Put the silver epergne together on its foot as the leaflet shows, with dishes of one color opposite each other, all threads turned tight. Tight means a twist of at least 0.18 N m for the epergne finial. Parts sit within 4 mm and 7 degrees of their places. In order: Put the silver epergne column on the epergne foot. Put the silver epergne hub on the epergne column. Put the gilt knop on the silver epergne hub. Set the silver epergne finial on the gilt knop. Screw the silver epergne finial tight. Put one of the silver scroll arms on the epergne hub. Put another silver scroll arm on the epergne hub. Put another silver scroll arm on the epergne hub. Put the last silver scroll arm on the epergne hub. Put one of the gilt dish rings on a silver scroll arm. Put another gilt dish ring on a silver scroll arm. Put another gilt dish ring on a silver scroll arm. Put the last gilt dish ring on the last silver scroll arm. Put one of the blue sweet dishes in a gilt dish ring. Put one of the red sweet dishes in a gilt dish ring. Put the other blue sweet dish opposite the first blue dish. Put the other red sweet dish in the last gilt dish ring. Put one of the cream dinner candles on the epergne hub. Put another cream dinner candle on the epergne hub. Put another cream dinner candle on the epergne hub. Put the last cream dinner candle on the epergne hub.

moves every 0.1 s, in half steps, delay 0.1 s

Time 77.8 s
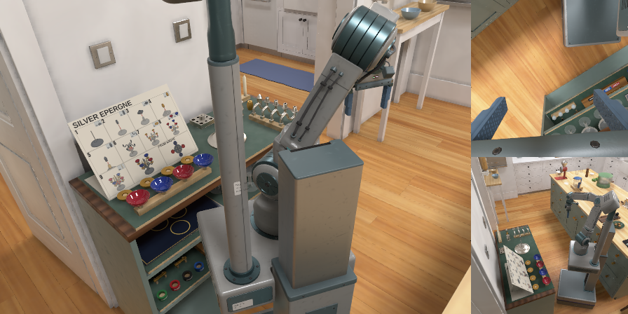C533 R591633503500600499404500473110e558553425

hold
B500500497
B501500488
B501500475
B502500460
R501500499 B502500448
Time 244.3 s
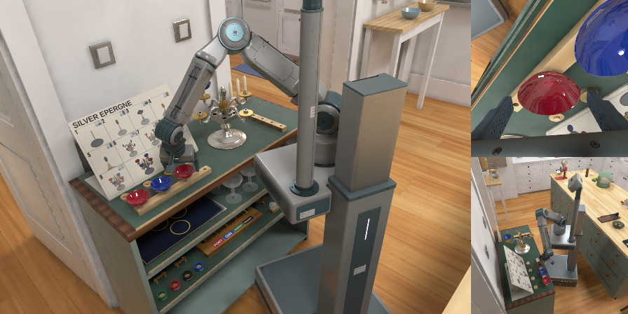C533 R441691519501591541400501500094e492579536

hold
R500498500500500500460
R500498500500500500460
R500500500500500500460
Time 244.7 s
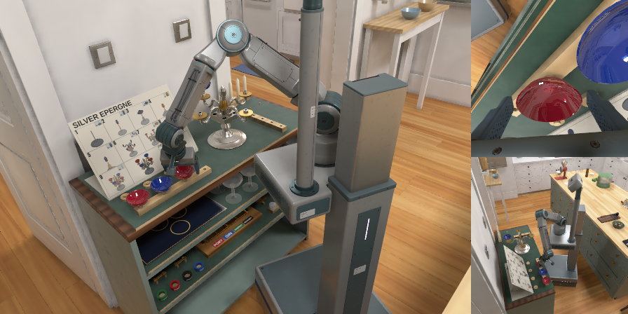C533 R441692519501591541400501500079e492580536

R503500500500500500490
R503500500500500500490
R500500500500500500490
R500500500
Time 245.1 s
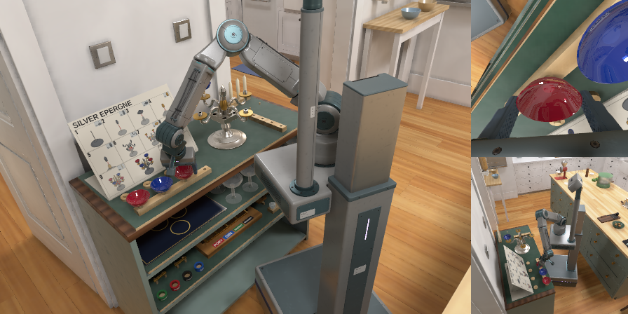C533 R441692519501591541400501500077e492580536

hold
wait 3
R500478500
R502454504
R511428518e543456515
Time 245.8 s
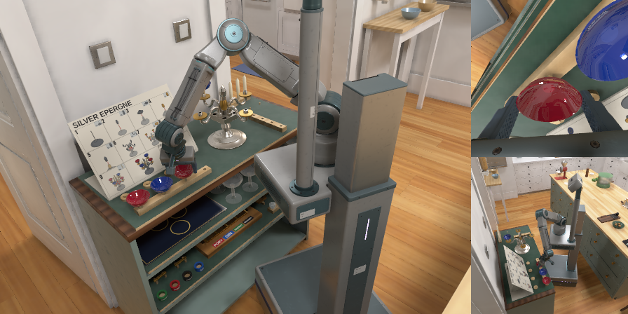C533 R441690519501591541400501500077e492579536

R522414535e560446523
R532410554e573438527
R538414565e582438524
R539418569e586440520
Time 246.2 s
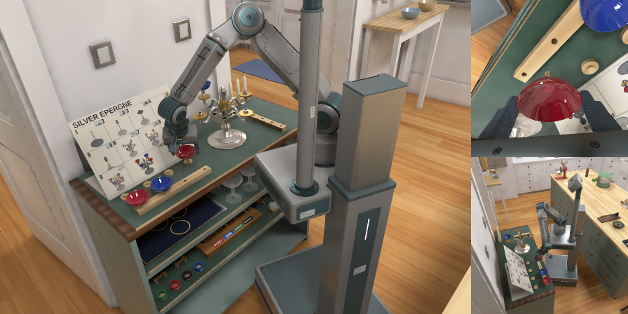C533 R445673527500591541400500500077e504569540

R541420571500500500500
R542420569
R542420569
R541420571
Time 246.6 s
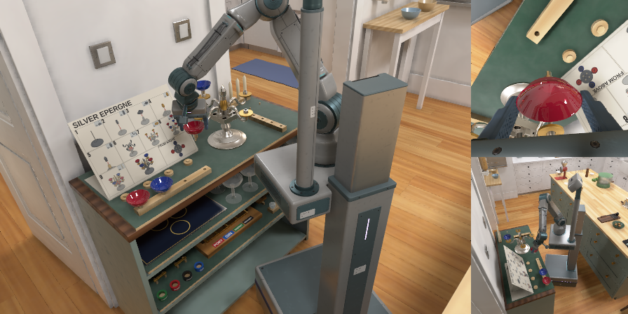C533 R454656541500591540400500500077e522557542

R541424574
R545432578500500500500
R548442583
R551456589
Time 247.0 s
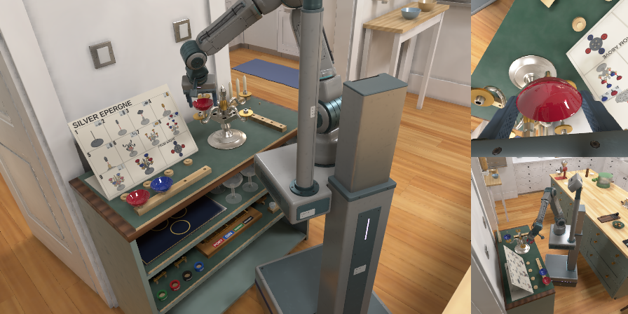C533 R463642556500592540400500500077e539549537

R554468594500502500500
R556480596
R557490597500500500500
R557496597
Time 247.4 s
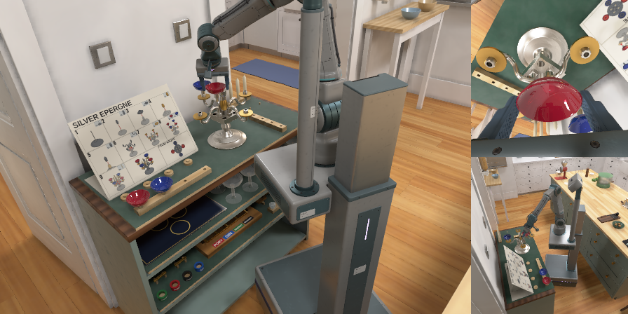C533 R474636575500592539400500500077e551545531

R557500600499500501500
R557500600
R559500598
R557502597
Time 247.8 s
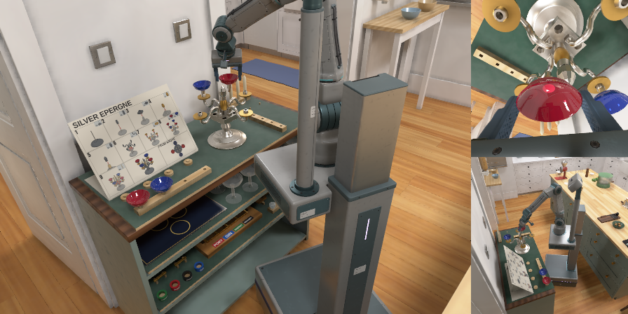C533 R486636595499592539400499500077e554545530

R556506596
R550520590e510508548
R545534578
R530544550
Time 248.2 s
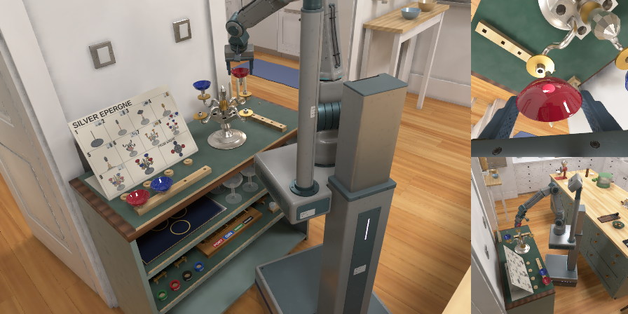C533 R497639614499592538400499500077e556546536

R513544521
R501528501500500500500
R499510499
hold
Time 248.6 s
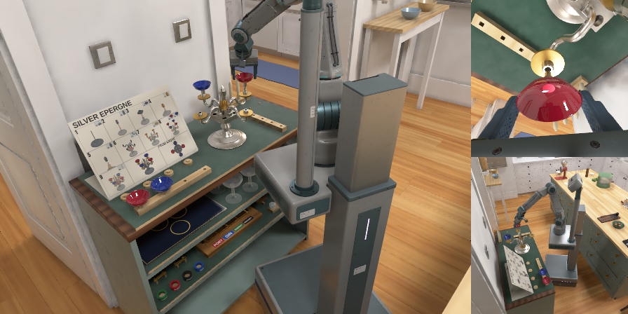C533 R500646618499592538400499500077e556547544

hold
R500500500
R500504500
R501508501500500503500
R500512500
R501512499
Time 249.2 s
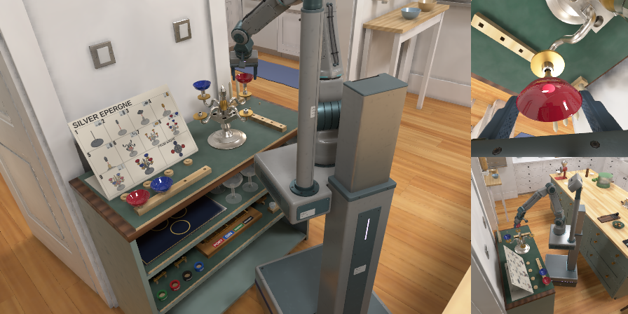C533 R500647618499592538400498500077e556547544

R501512499
R500510500
R500510500
R499512499
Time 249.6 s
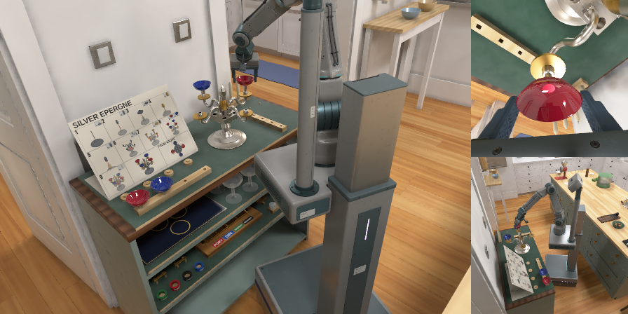C533 R500649618498592538400498500077e556548545

R500512500
R500508500
hold
hold
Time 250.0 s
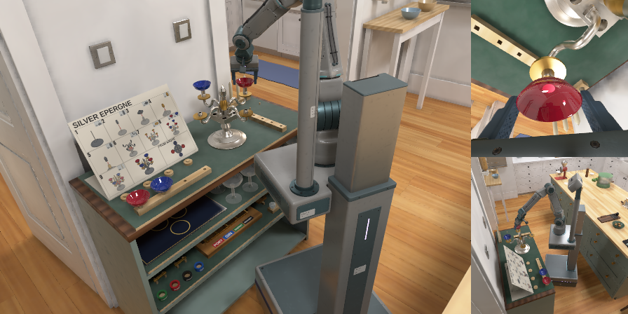C533 R500651618498592538400498500077e555548547

R500500500500500500517
hold
hold
hold
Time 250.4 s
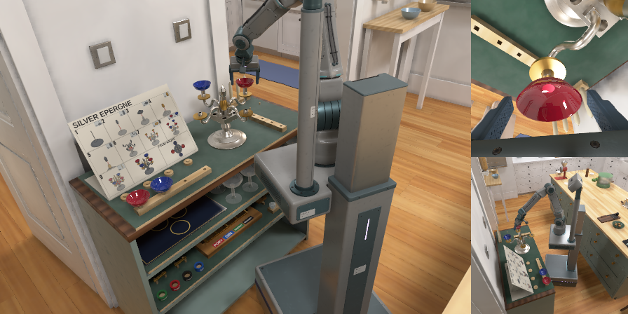C533 R500651618498592538400498500094e555548547

hold
R500484500
R500462497
R488442478
R471434454
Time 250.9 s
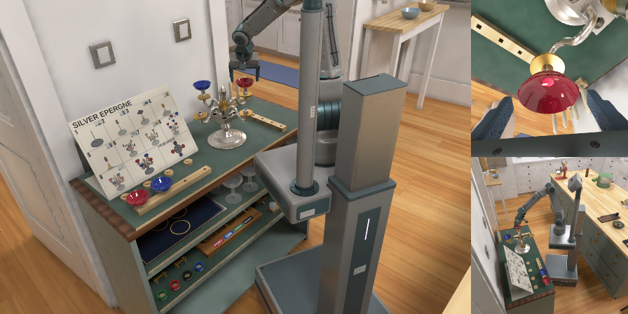C533 R500647618498592538400498500094e556548545

R454448430
R445472413
R440492406
R439498405500500497500
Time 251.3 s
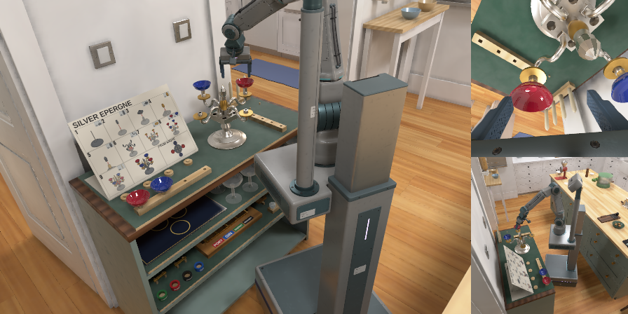C533 R490638603498592539400498500094e556545534

R439500405
R439500405
R439500405500500500500
R437500403
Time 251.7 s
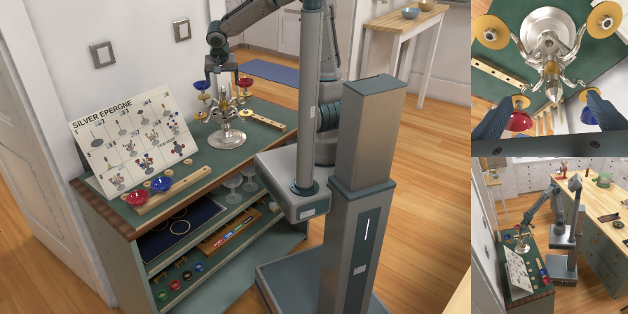C533 R478638584499592539400499500094e552545532

R439500405
R439500405500500500500
R439506405e452516529
R439512405e442520530
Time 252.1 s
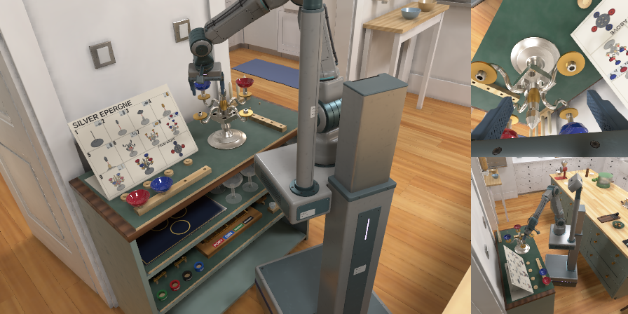C533 R465638564500592540400499500094e546547534

R441524407e433526528
R443534409500500500500
R445546413
R446556417
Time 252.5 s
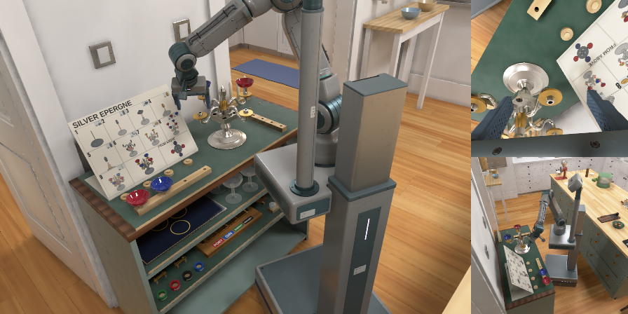C533 R452643546500592540400500501094e533552540

R450564421
R452568422500498500500
R452570425
R452572425501500499500e413560482
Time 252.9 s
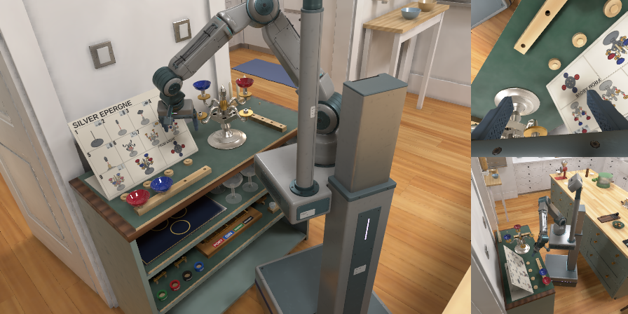C533 R442656530500592540400500500094e515561540

R452572425e416564476
R453572427e421564467
R453570427e429564459
R453568427e435568456
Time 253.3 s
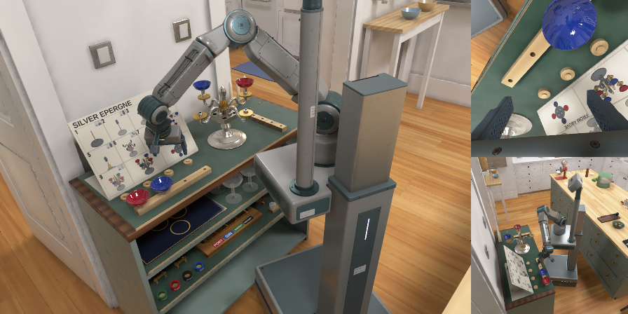C533 R432671515501591541400501500094e497574535

R461558439
R471542454
R485522475
hold
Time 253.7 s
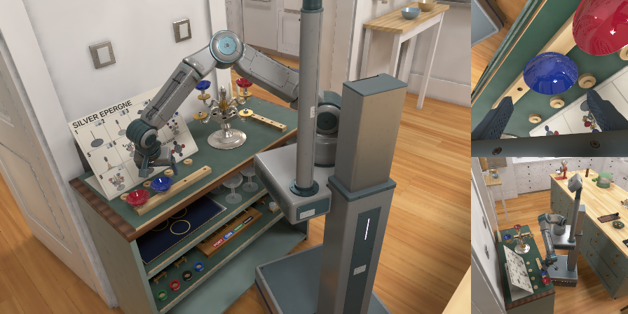C533 R424682503501591541400501500094e486586526

hold
hold
hold
R500520500
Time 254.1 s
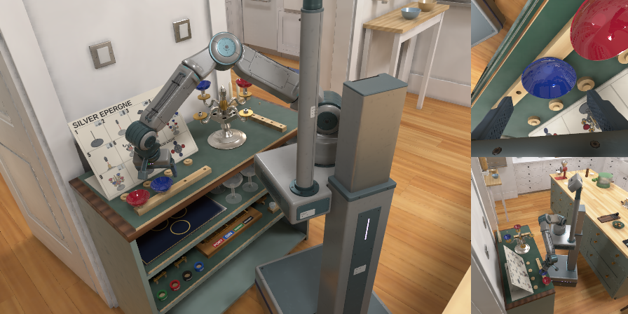C533 R424682503501591541400501500094e485587525

R500538500
R500550500
R500546500
R500530500
